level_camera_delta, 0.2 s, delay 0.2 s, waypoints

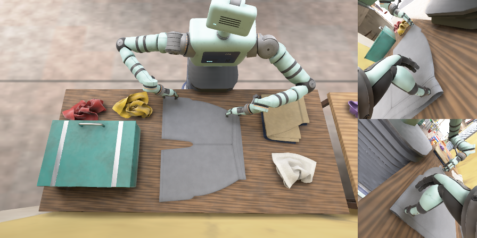R -68 1097 530, 0 100 0, 100 0 0, 56, tips 12 5 105, 18 74 105, 3 74 105. L 319 1096 409, 0 100 0, 100 0 -1, 56, tips 12 -5 105, 18 -74 105, 4 -74 105. Base. Camera 1135, -1 94 33, 100 1 0

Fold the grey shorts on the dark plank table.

R502516502499501500501t500500500m500500500 L496518500500499500501t500500500m500500500
